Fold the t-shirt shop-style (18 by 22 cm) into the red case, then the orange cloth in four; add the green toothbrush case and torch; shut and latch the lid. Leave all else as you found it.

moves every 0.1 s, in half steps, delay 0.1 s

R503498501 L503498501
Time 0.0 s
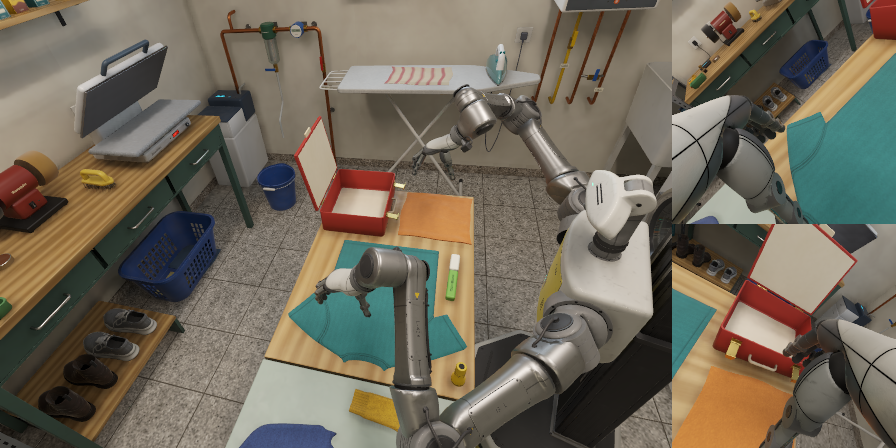C542 R565681496500600500413500549104t509490633i525612635m507613635r489613631e647658541 L490695385500600500587500451103t509510633i525388635m507387635r489387631e528695302

hold
R502500499 L502498499
Re498498501 Le500498500
Re499494503 Le502496499
Re500492504 Le501494497
R503500501e500492504 L503500501e502494496
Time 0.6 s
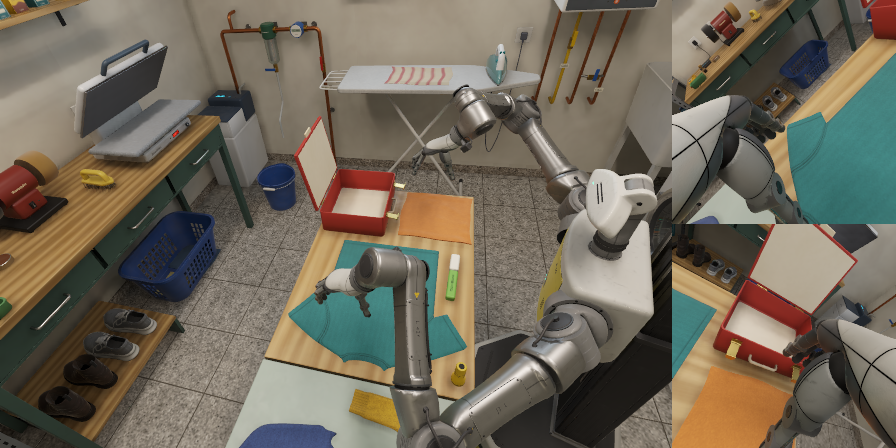C542 R565681496500600500413500549104t509490633i525612635m507613635r489613631e647658541 L490694385500600500587500451103t509510633i525388635m507387635r489387631e528695301

Re500490504 Le502492496
Re500488504 Le504492495
Re502486506 Le504490495
Re502484506 Le506488494
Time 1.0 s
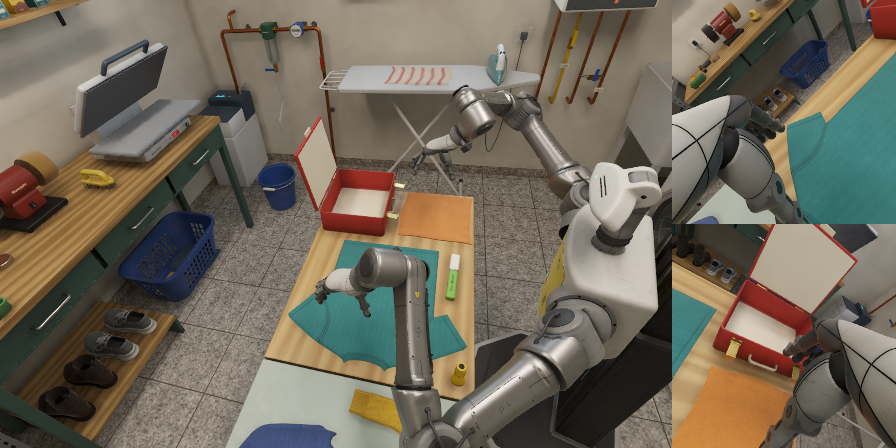C542 R565681496500600500413500549104t509490633i525612635m507613635r489613631e647655542 L490695385500600500587500451103t509510633i525388635m507387635r489387631e529693300

Re502482506 Le506486494
R503500501e502482506 Le506486494
Re502480506 L503500501e506486494
Re502480506 Le507484493
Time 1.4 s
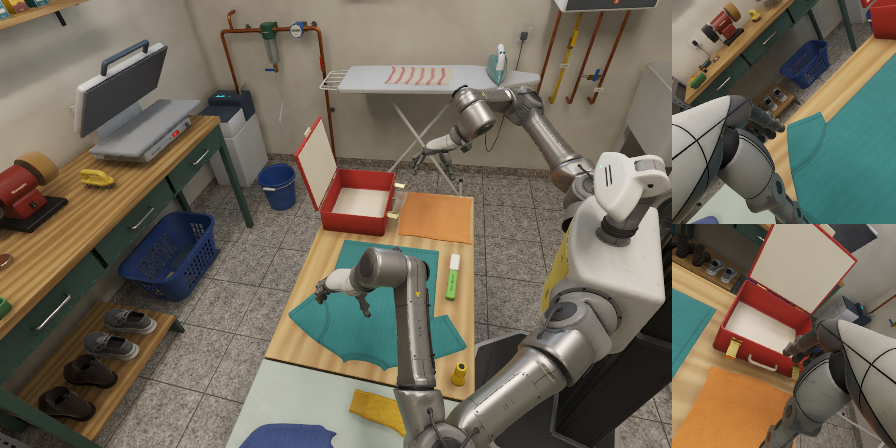C542 R565681496500600500413500549104t509490633i525612635m507613635r489613631e648651543 L490695385500600500587500451103t509510633i525388635m507387635r489387631e530689298

Re502480506 Le507484493
Re499480506 Le507486496
Re499478506 Le507484496
Re499478506 Le508482495
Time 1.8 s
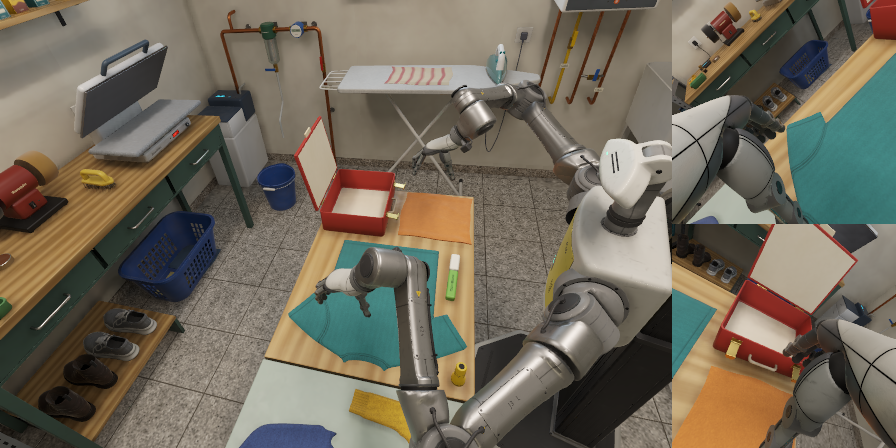C542 R565681496500600500413500549104t509490633i525612635m507613635r489613631e649646544 L490695385500600500587500451103t509510633i525388635m507387635r489387631e532686296

Re499478506 Le508482495
Re499476506 Le508482495
Re499476506 Le508482495
Re499478506 Le510482496
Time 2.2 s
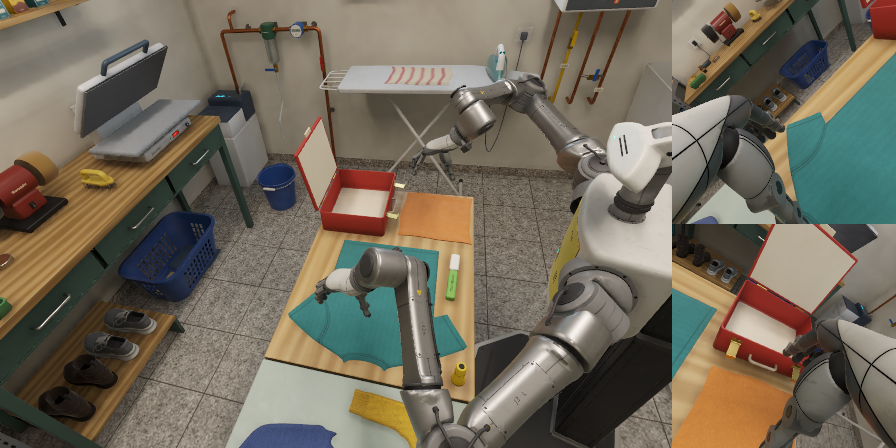C542 R565681496500600500413500549104t509490633i525612635m507613635r489613631e649641545 L490695385500600500587500451103t509510633i525388635m507387635r489387631e534681295

Re498478504 Le510482496
Re498478504 Le508484497
Re498480504 Le509484499
Re498478504 Le509484499
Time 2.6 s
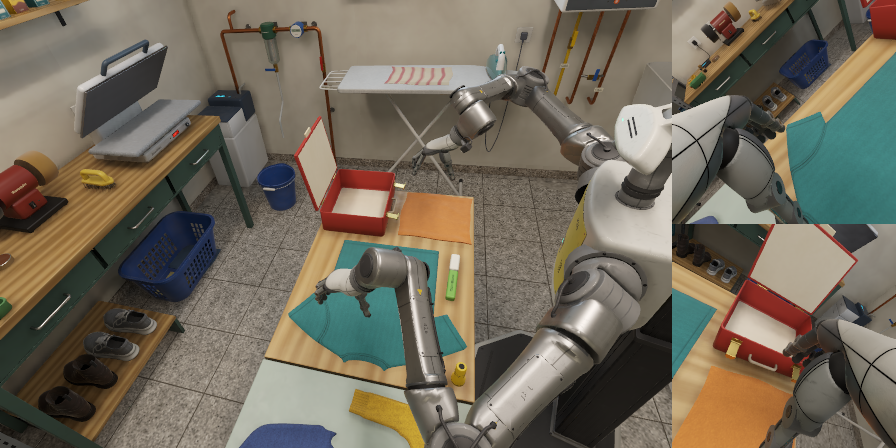C542 R565681496500600500413500549104t509490633i525612635m507613635r489613631e649635546 L490695385500600500587500451103t509510633i525388635m507387635r489387631e537677293

Re498478504 Le509482499
Re497480502 Le509484499
Re497482502 Le509484499
Re497482502 Le510484501
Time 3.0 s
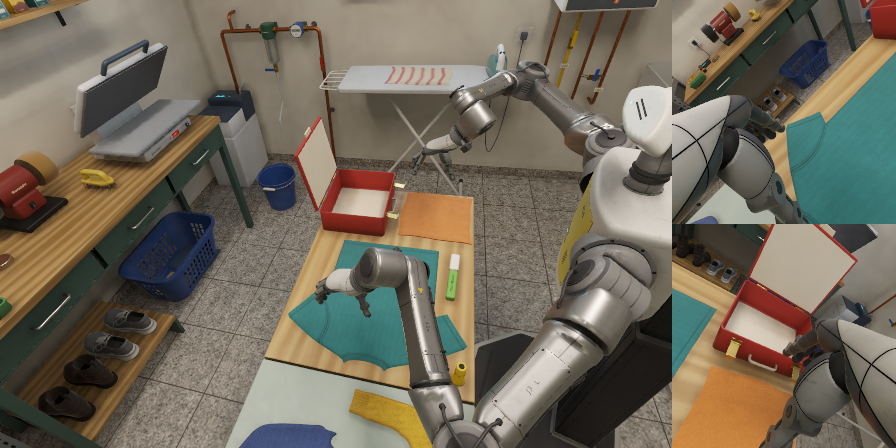C542 R565681496500600500413500549104t509490633i525612635m507613635r489613631e648631547 L490695385500600500587500451103t509510633i525388635m507387635r489387631e539673292

Re497484502 L502496499e508486502
Re498486501 Le506488501
R504496500e498490501 Le504490502
R503496501e498492501 Le504492502
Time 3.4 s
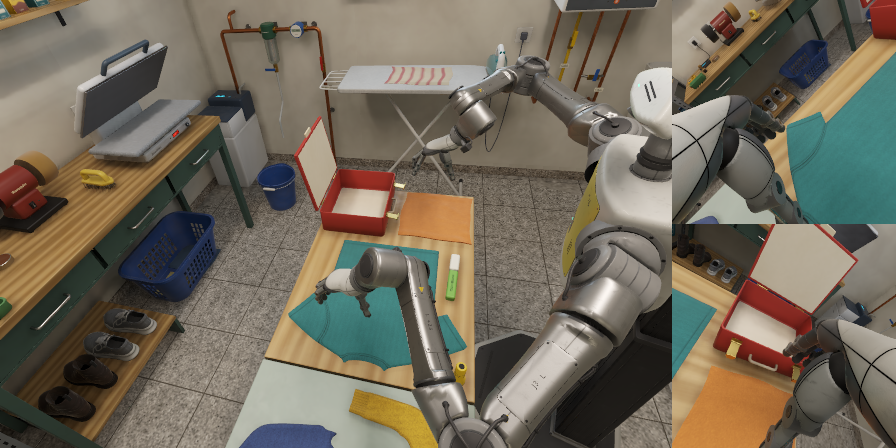C542 R565681496500600500413500549104t509490633i525612635m507613635r489613631e648627547 L490695385500600500587500451103t509510633i525388635m507387635r489387631e541670292

Re497492499 Le504494502
Re497494499 Le502496503
R502496499
Re498498501 L503496501e499498503
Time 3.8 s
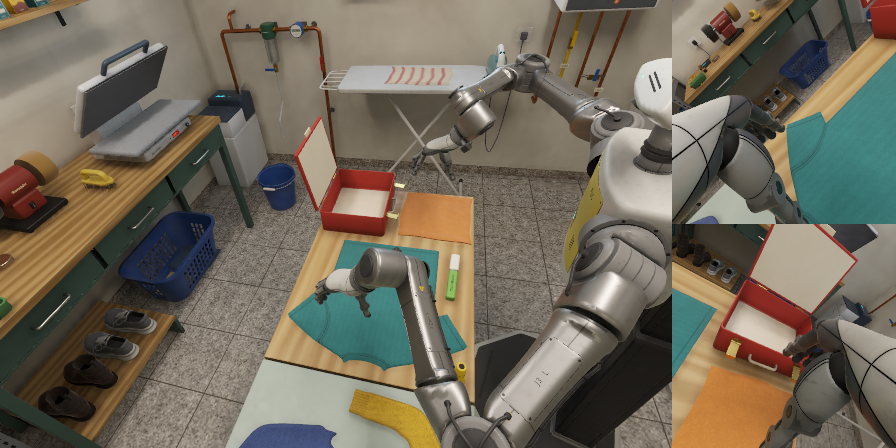C542 R565681496500600500413500549104t509490633i525612635m507613635r489613631e648625547 L490695385500600500587500451103t509510633i525388635m507387635r489387631e542668292

hold
hold
hold
hold
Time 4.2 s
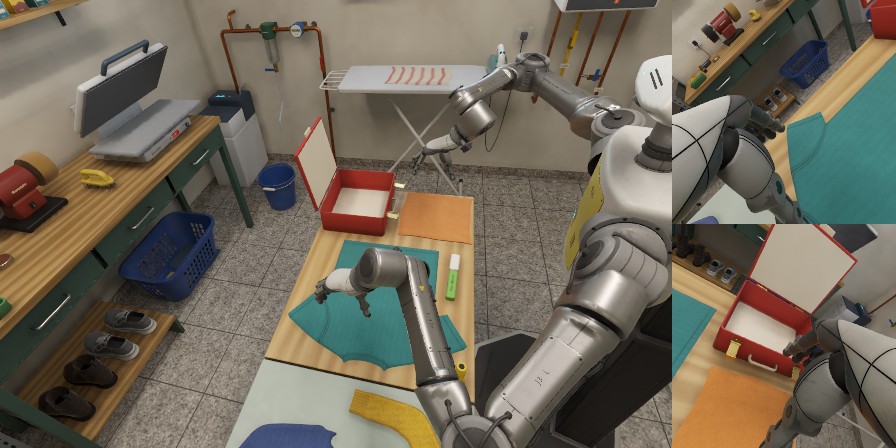C542 R565681496500600500413500549104t509490633i525612635m507613635r489613631e648624547 L490695385500600500587500451103t509510633i525388635m507387635r489387631e542667292

B499500503
B497500515
B494500532
B490500548
B488499558
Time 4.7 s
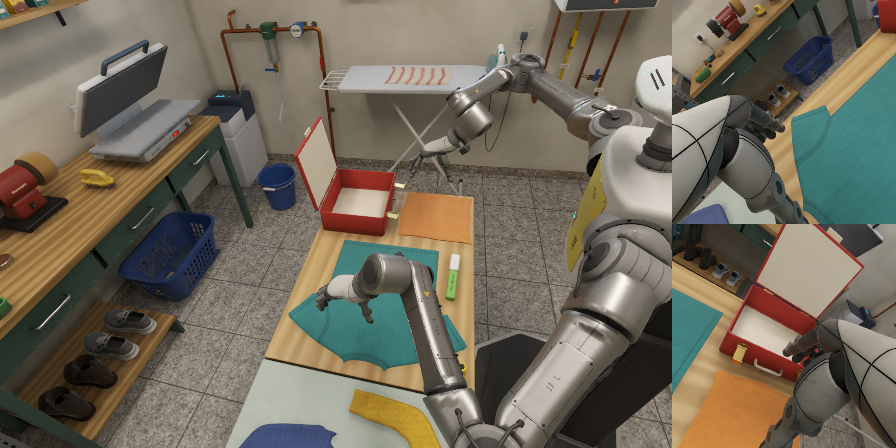C542 R562681492500600500411500545104t509490633i525612635m507613635r489613631e642624546 L492695378500600500589500455103t509510633i525388635m507387635r489387631e548667286

B488499560
B489499554
B491500542
B495500525
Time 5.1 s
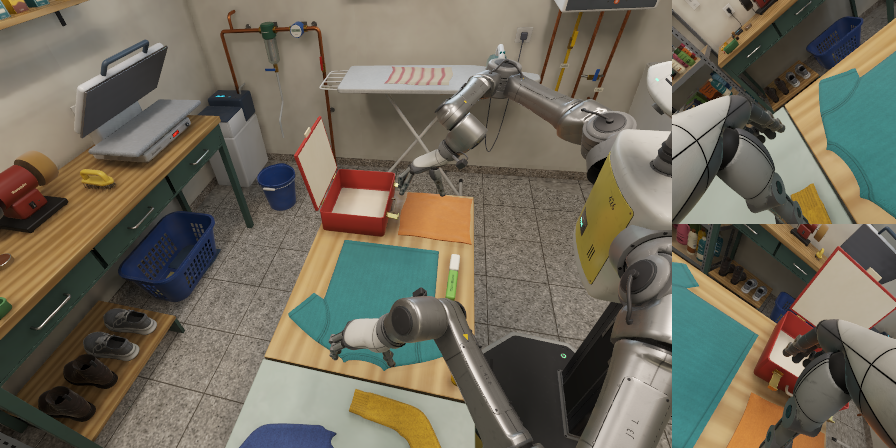C542 R551680471500600500405500530104t509490633i525612635m507613635r489613631e621624539 L501694347500600500596500470103t509510633i525388635m507387635r489387631e572667267

hold
hold
hold
hold
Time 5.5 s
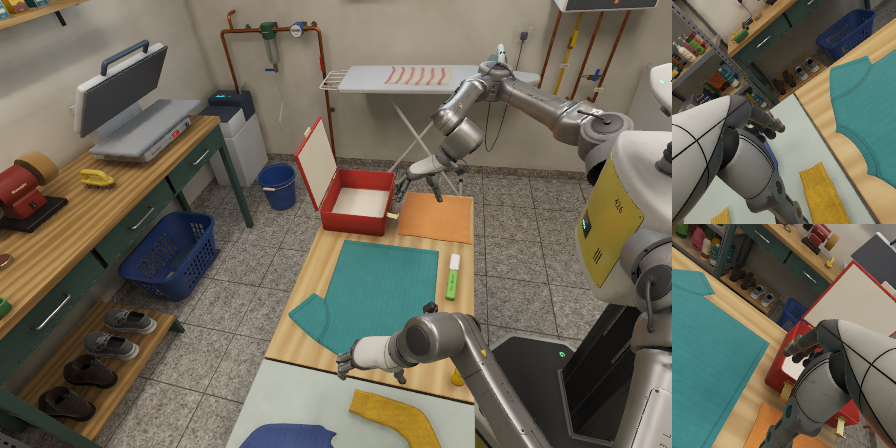C542 R548681466500600500403500525104t509490633i525612635m507613635r489613631e615624536 L504695340500600500597500475103t509510633i525388635m507387635r489387631e578668263

hold
hold
hold
hold
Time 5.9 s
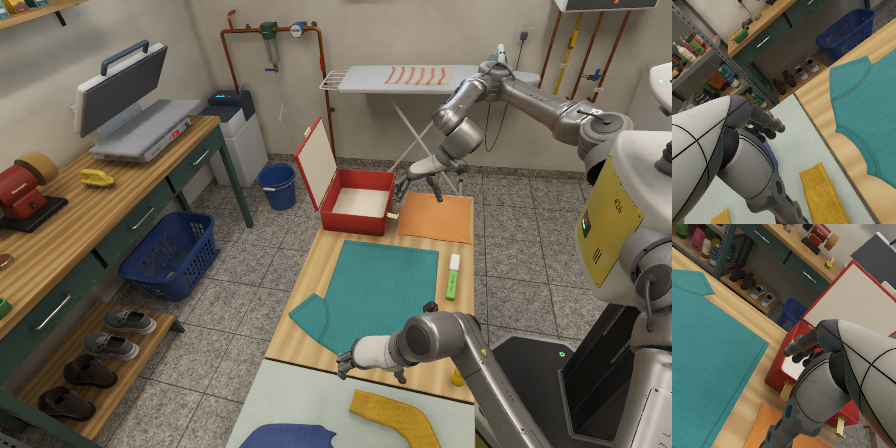C542 R549681466500600500403500525104t509490633i525612635m507613635r489613631e615624537 L504694340500600500597500475103t509510633i525388635m507387635r489387631e578667263

R485500502t500503501i500497501m500497500r500497500 L488498519t500497501i500503501m500503500r500504500
R465502501t501507501i500493501m500493500r500493500 L475498539t501493501i500507501m500507500r500507500
R443506503t501509500i500490500m500490500r500490500 L457502563t502490500i500510500m500510500r500509500
R428512505t502510500i500490499m500489500r500490500 L445506577t502490500i500510499m500511500r500510500
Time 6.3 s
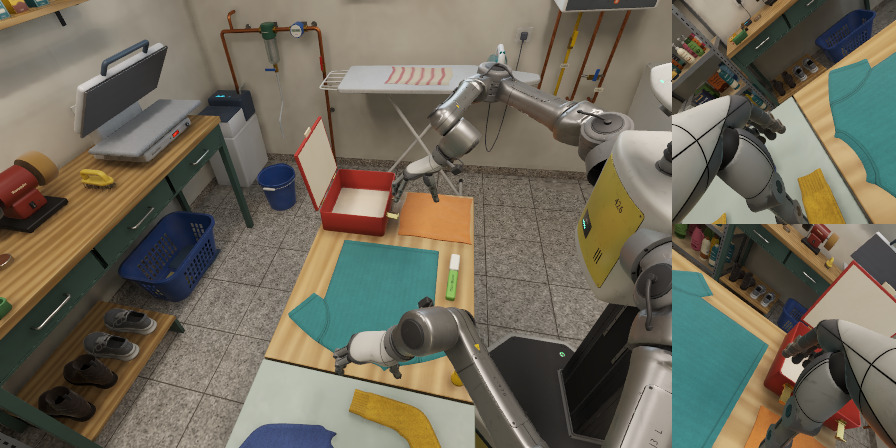C542 R545681466500600500403500526100t509493634i525608636m506609635r489610631e614625536 L502694344500600500597500475099t509507634i525391636m506391635r489391631e574669266

R425518505t502509500i500492499m500489500r500490500 L442510584t501491499i500509499m500511500r500510500
R428524505t502510500i500491500m500490500r500490500 L445512582t501491500i500509500m500510500r500511500
R432528505t502510500i500490500m500490500r500489500 L449514580t502490500i500510500m500510500r500511500
R437532505t502510500i500489500m500490500r500489500 L449518577t502490500i500510500m500511500r500511500
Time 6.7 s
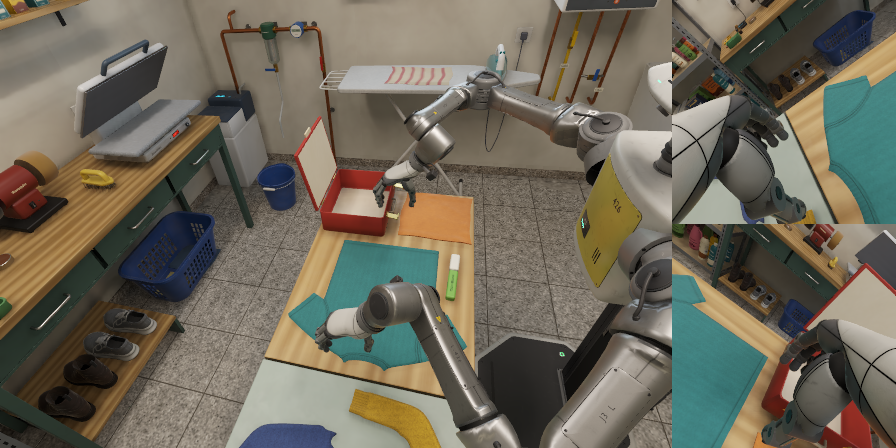C542 R529685467501600500403501525073t511506634i525596635m506595635r489596631e606629531 L489697361501600500597499475072t511494634i525405635m506405635r489404631e560674283

R438538503t502510500i500490500m500489500r500489500 L450522574t502489500i500510500m500511500r500510500
R439542505t502510500m500490500r500495500 L451524571t500497500i500503500m500501500r500505500
R444546505t500503500i500495500m500495500r500495500 L454528569t501484498i499510499m500504499r500504500
R447548505t500502500i500496500m500497500r500496500 L456530568t500501500i500502500m500503500
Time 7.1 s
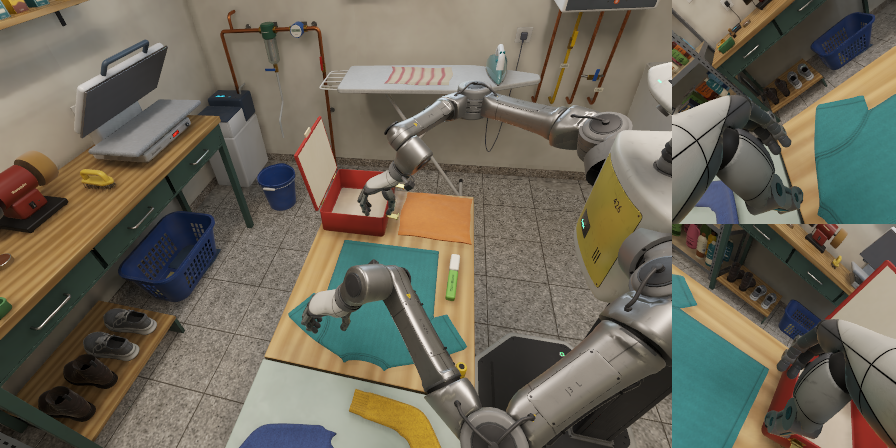C542 R515693468501600500403501525048t513519634i525583635m506582635r489583631e599635526 L478702377501600500597499474049t513482634i525416635m506416635r489416631e551676300

R448550504t500499500i500499500m500499500 L457532567t500499500i500502500
R451554505t501510498i500495499m500496499 L456534565t500491499i500506500m500503500
R456556504t500501500i500499500m500499500 L460538563t500500501i501500500m500501500
R458556505t500502500i500499500m500499500 L460538561i500498500
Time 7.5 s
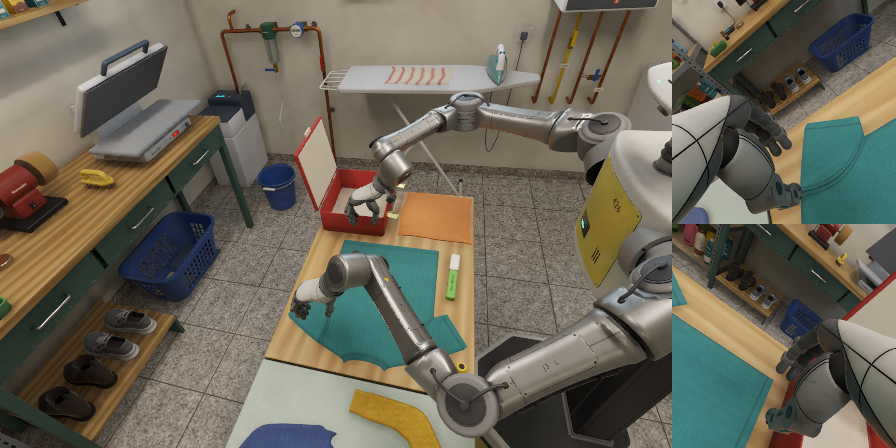C542 R505703469501600500403501525043t514520634i525580635m506579635r489580631e593641521 L469708389501600500597498475043t514479634i524420635m506419635r489418631e546677316

R461562506t500498501m500501501 L461544558m500499500
R465568505m500501500 L465552553
R474562504 L473548543
R482548502 L483538530
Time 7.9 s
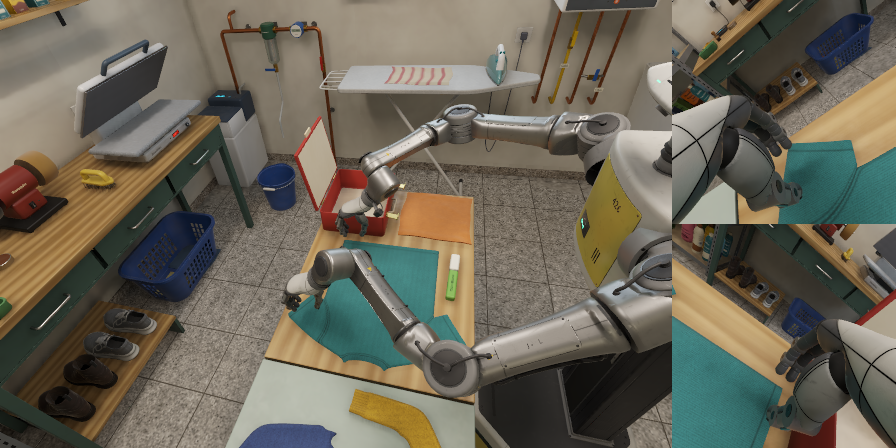C542 R495718471501600500403501525039t514523634i525578635m506578636r489579631e589649515 L459719404502600500597498474043t514479635i524419635m506419635r489418631e544678332

R493526500 L494520513
hold
hold
hold
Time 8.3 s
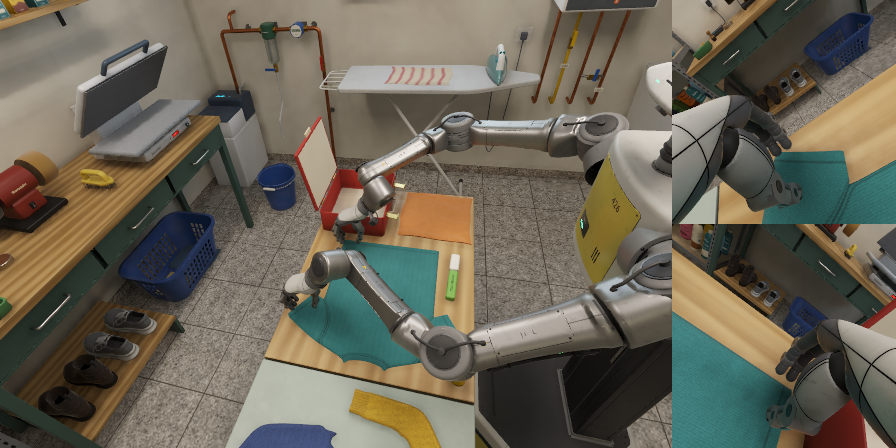C542 R492725471501600500403501526039t514523634i525578635m506579635r489579631e588653512 L457724408501600500597499474043t514479635i524419635m506419635r489418631e544678338

L501500497
hold
R503496498
hold
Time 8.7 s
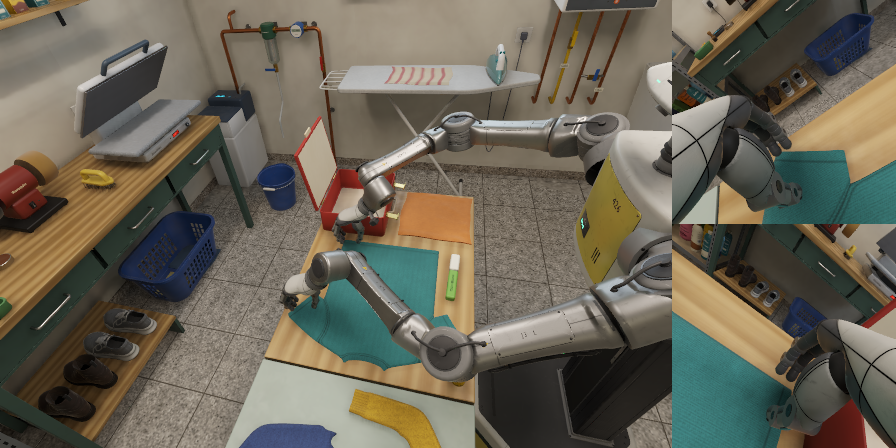C542 R492725471500600500403500526039t514523634i525578635m506579635r489579631e588653513 L457725408500600500597500475043t514479635i524419635m506419635r489418631e544679338

hold
hold
R502502499 L502502499
R502508499499500503500 L502508499499500503500
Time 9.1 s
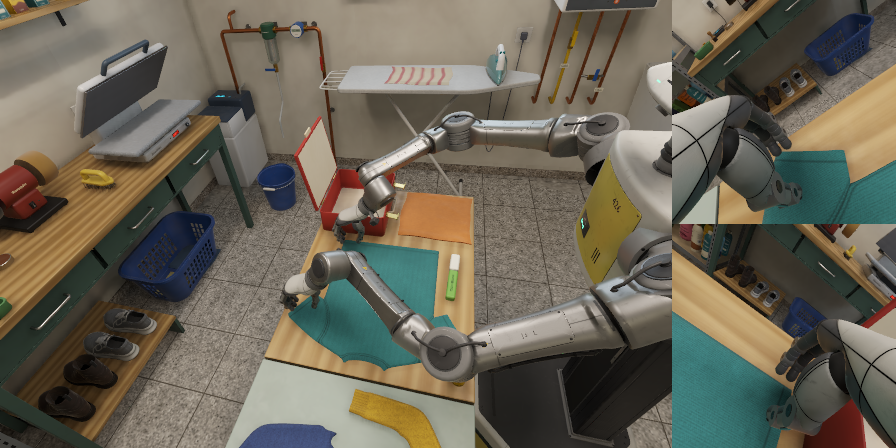C542 R492724471500600500403500526039t514523634i525578635m506579635r489579631e588652513 L457725408500600500597500475043t514479635i524419635m506419635r489418631e544679338

R503516501 L503514498e501500502
R503518501502500503500 L503518498502502503500e503504501
R504520500 L501518497
R503520498499500503500 L503522498501500502500
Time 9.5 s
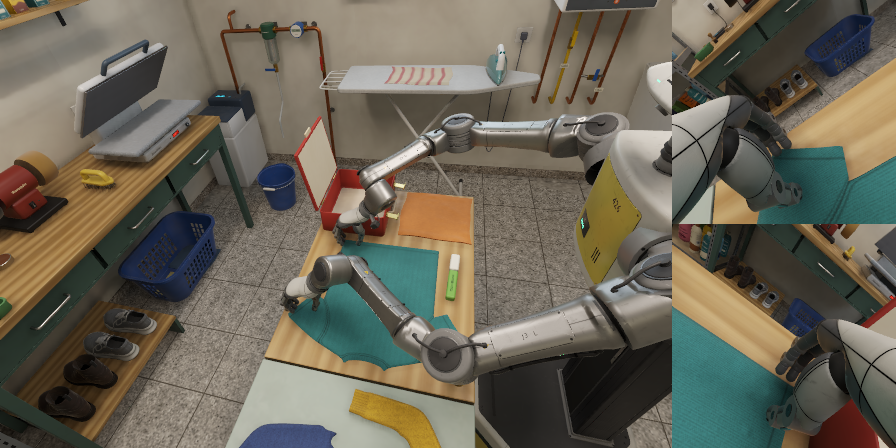C542 R492728471498600501403498526039t514523634i525578635m506579635r489579631e588654512 L457728408498600500597502474043t514479635i524419635m506419635r489418631e545679337

R502518499 L502516499
R502512499 L502512499
hold
hold
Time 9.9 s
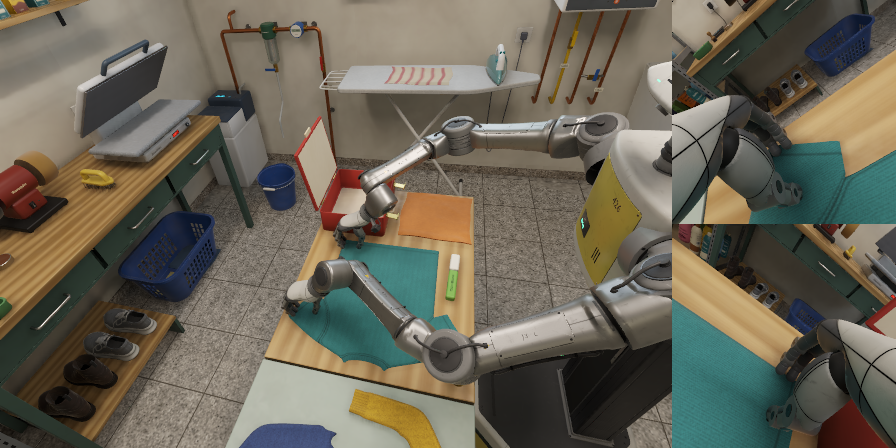C542 R492731471498600500403498526039t514523634i525578635m506579635r489579631e589656512 L456731408498600500597502474043t514479635i524419635m506419635r489418631e546681338

Lt500500499
hold
Rt500501500i500499500m500499500r500498500 Lt501497499i500501500m500501500r500502500
R503500498t501505500i500496500m500495500r500495500 L506500498t501496500i500504500m500505500r500505500
R508500497r500495500 L508500497r500505500
R508500497i500496500m500495500r500495500 L508500497i500504500m500505500r500505500
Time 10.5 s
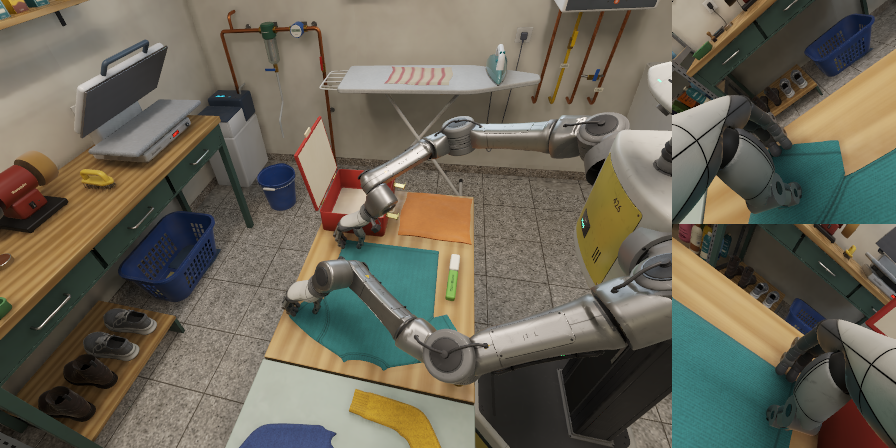C542 R493731471498600500403498525037t514524634i525577635m506577635r489577631e589656512 L457732408498600500597502474040t514477634i524420635m506421635r489421631e546681338

R508500497t501504500i500496500m500495500r500495500 L508500497t500497500i500504500m500505500r500505500
R508500497i500496500m500495500r500495500 L508500497m500505500r500505500
R508500497t501503500i500496500m500495500r500495500 L508500497t500498500i500504500m500505500r500505500
R508500497t501503500i500496500m500495500r500495500 L510500496t500497500i500504500m500505500r500505500
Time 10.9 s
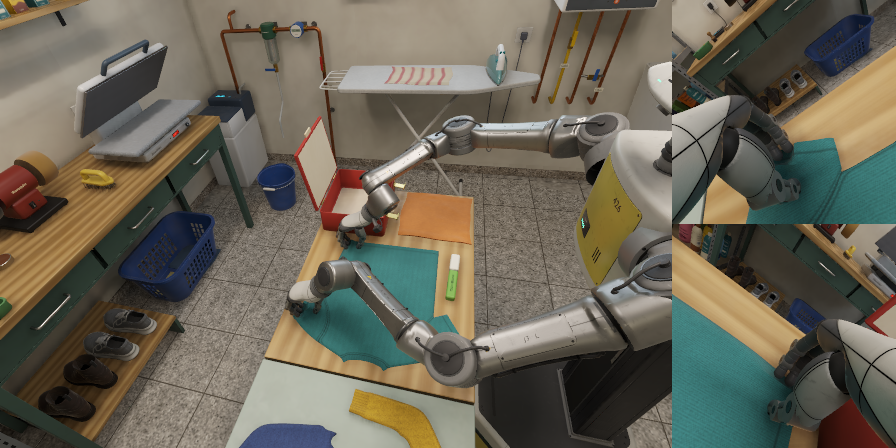C542 R494731471498600500403498526025t515529634i525571635m506570635r489570631e589656513 L458732408498600501597502474030t515473634i524425635m506427635r489427631e547682337

R508500497t500503500i500496500m500495500r500495500 L508500495m500505500r500505500
R508500497t500503500i500496500m500495500r500495500 L507500496t500498501i500504500m500505500r500505500
R508500497t500503500i500496500m500495500r500495500 L508500497t500498501i501504500m500505500r500505500
R508500497t500503500i500496500m500495500r500495500 L510500496t500497500m500505500r500505500
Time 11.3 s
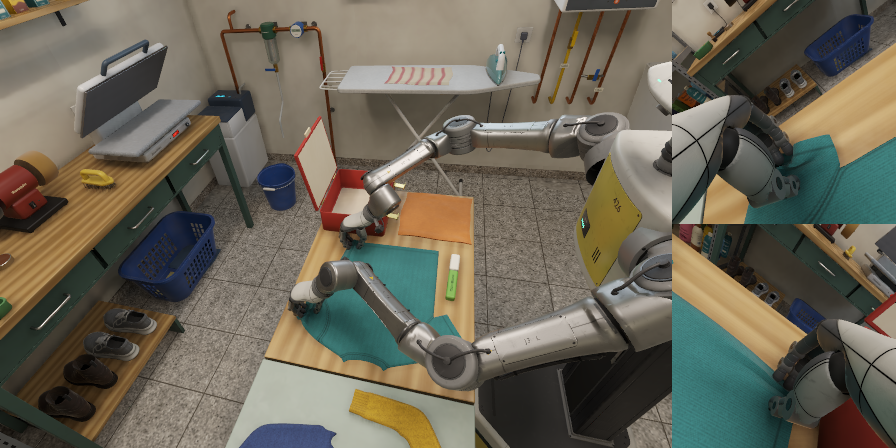C542 R495731470497600500403498526015t516534634i525567635m506564635r489564631e590656513 L459732407498600501597502474022t515470634i524430635m506433635r489434631e547683336

R508500497t500503501i500496500m500495500r500495500 L510500496t501496500i500504500m500505500r500505500
R508500497t500503501i500496500m500495500r500495500 L508500497t501496500i500504500m500505500r500505500
R508500497t501503500i500495500m500495500r500494500 L508500497i500504500m500505500r500505500
Rt501505500i500495500m500494500r500494500 Lt501496500i500504500m500505500r500505500
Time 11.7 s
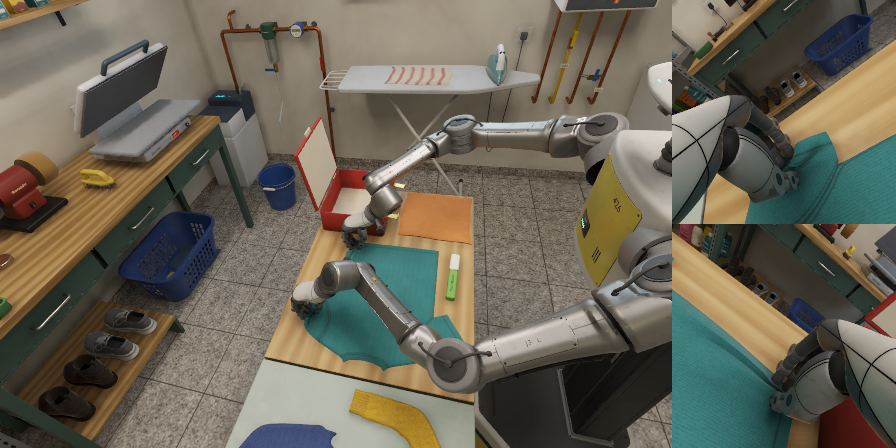C542 R496731470497600500403497526007t516537634i525562635m506559636r489559632e590656514 L461732407498600501597502474012t516466634i525434635m506439635r489439632e547684334

Rt501505500i500495500m500494499 Li500504501m500505500r500506500
Rt501505500i500494500m500495499 Lt501496501i500504501m500505500r500506500
Rt501507500i500494499m500498499 Lt501496500i500505500m500506500
Rt501510497i499495498m500495498r500499500 Lt501494500i500507499
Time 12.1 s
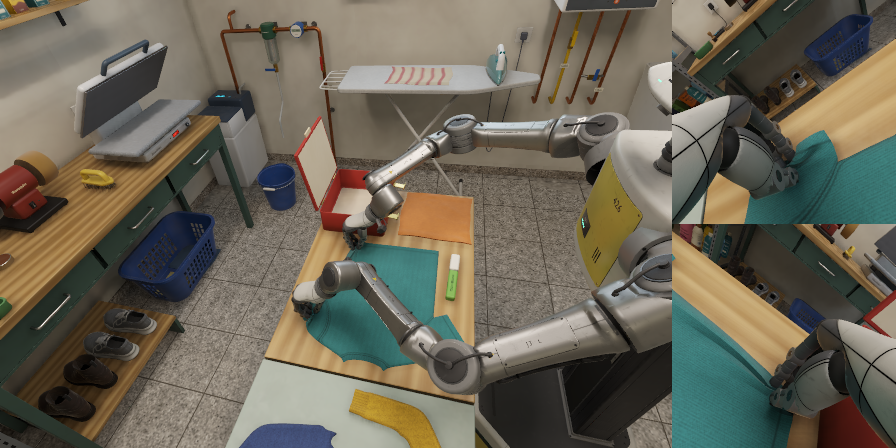C542 R497731470497600500403497526000t517540635i525557636m507555637r489552632e590656514 L461731407498600501597502474003t516462634i525440636m506445636r489447632e548684334

Rt503527489i496486494m499490495 Lt501493499i500507499m500503499
Rt505540479i494478489m498485492 Lt501496499i500506499
Rt506544475i494475487m498484491 Lt502481493i497509496m499507496
Rt506543476 Lt504466485i495517492m499511494
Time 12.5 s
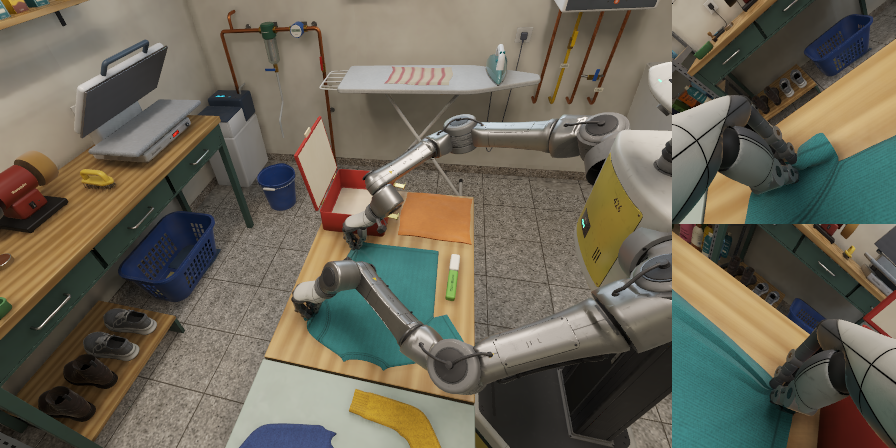C542 R497731470497600500403497526000t517542635i525555636m507554636r489551632e590656514 L461731407498600501597502474000t516461636i526445636m507447636r489449632e548684334

Rt506543476i494476488 Lt506455476i494523488m498514492
Rt506543476 Lt506456477
Rt506542476 Lt506456476
Rt506542476 Lt506457476
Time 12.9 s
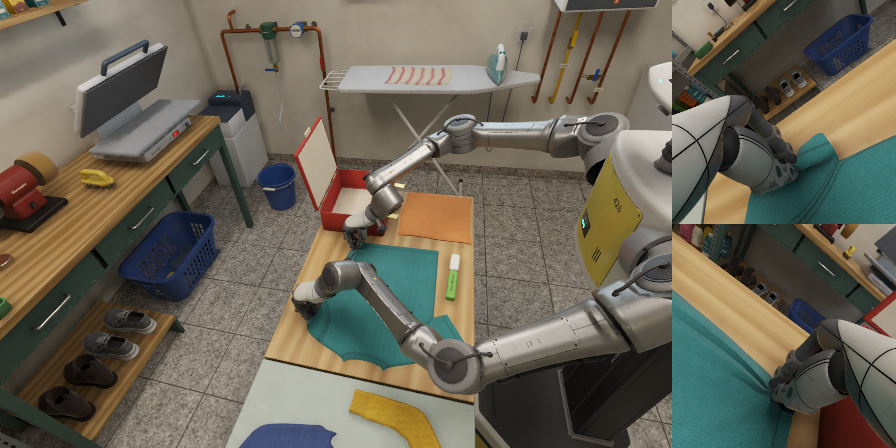C542 R497731470497600500403497526000t517543635i525555636m507554636r489551632e590656514 L461731407498600501597502474000t517459635i524445636m509447636r489449632e548684334

Rt506542476 Lt506457476
Rt506542476 Lt506457476
Rt506542476 Lt506457476
Rt506542476 Lt506457477
Rt506542476 Lt506457477
Rt506542476 Lt506457476i494524487
Rt506542476 Lt506457476
Rt506542476 Lt506457477
Rt506542476 Lt506457477i493523488
Rt506542476 Lt506457476
Rt506542476 Lt506457476
Rt506542476 Lt506457477
Rt506542476 Lt506457477
Rt506542476 Lt506457477
Rt506542476 Lt506457477
Rt506542476 Lt506457477
Rt506542476 Lt506457477
Rt506542476 Lt506457477
Rt506542476 Lt506457477
Rt506542476 Lt506457477
Rt506542476 Lt506457477
Rt506542476 Lt506457477
R504500500501500502500t506542476 L503494498501500502500t506457477
R504496500t506542476 L506486498t506457477
R504490500502500503500t506542476 L511472495500500504500t506457477
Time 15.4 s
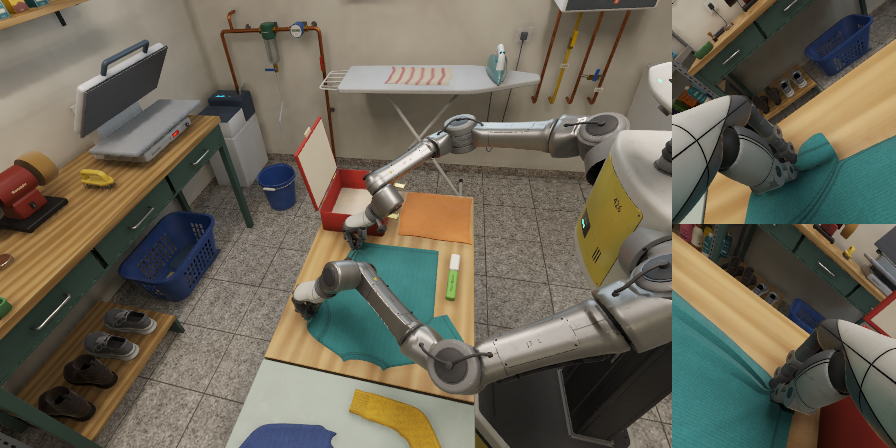C542 R497731470497600500403497526000t517544635i525555636m507554636r489551632e590656514 L461731407497600501597503474000t517459635i526445636m509446636r489449632e548684334

R504486500503500505500t506542476 L516460495502500506500t506457477
R506482498502500506500t506542476 L522456493502500506500t506457477
R508482497500500504500t506542476 L525460494502500503500t506457477
R508484497502500506500t506542476 L525464494500500504500t506457477
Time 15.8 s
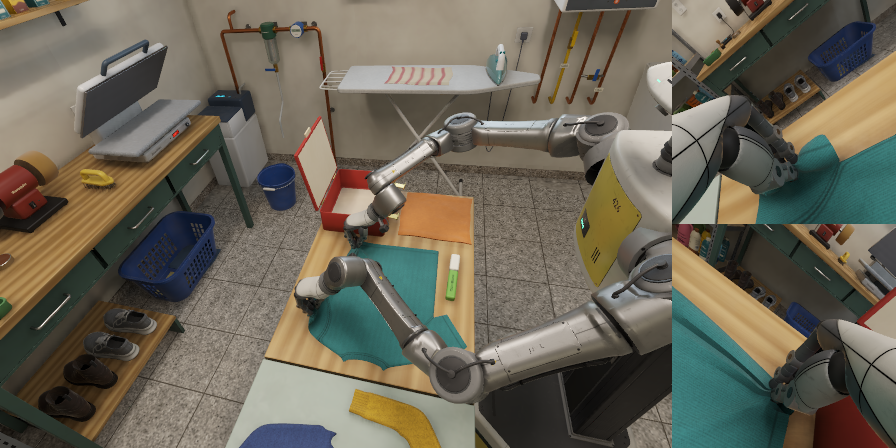C542 R497729470494600501404494526000t517544635i525555636m507553636r489551632e591655516 L464724406493600502596507474000t517459635i526445636m509446636r489449632e548684329

R506484498502500506500t506542476 L525466491502500506500t506457477e501498478
R508486497502500506500t506542476 L531468492502500506500t506457477e503500475
R511484495503500508500t506542476 L536470489502500506500t506457477
R513486494503500508500t506542476 L539472490502500506500t506457477
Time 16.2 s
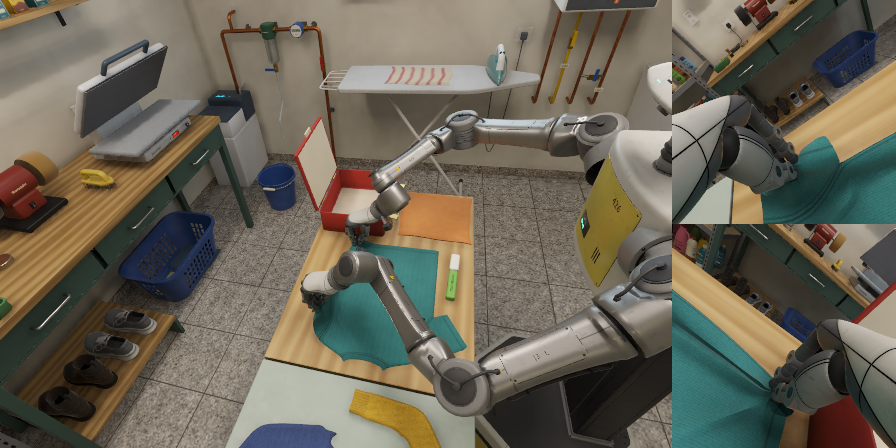C542 R498726470490599502404489525000t517544635i525555636m507553636r489551632e593654517 L469717404489599503596511475000t517459635i526445636m509446636r489449632e549684324

R512488497503500508500t506542476 L540476489503500508500t506457477
R514490496503500508500t506542476 L542482488503500508500t506457477
R516492495503500508500t506542476 L542488488502500506500t506457477
R517492494503500508500t504530481i493474487m499495497 L542490488502500506500t506457477
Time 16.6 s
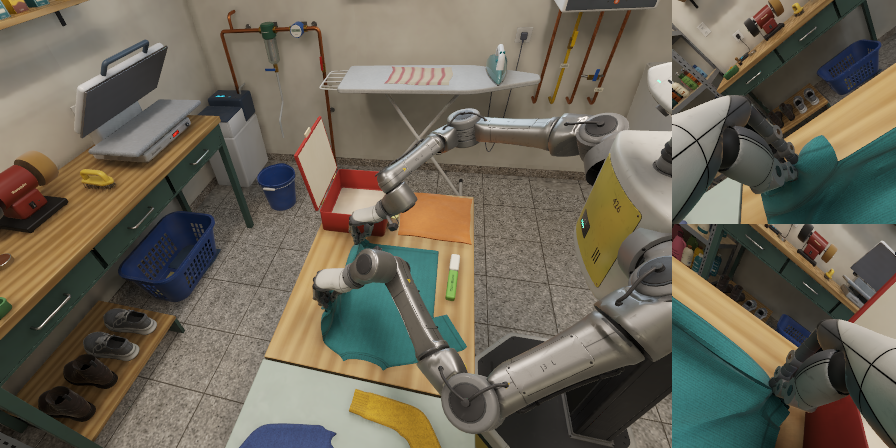C542 R500723469484599504405483525000t519554631i526556636m506544631r489551632e595654519 L477712402483598505595518475000t517459635i526445636m509446636r489449632e552687318

R518494495503500508500t503530481m500498499 L542492488503500508500t506457477
R518496495503500508500t504530481 L539496490502500506500t506457477
R514496496502500506500t504530481 L531498492500500504500t506457477
R510498496t499495502i497494498m501512505r500504500 L520498494t506457477
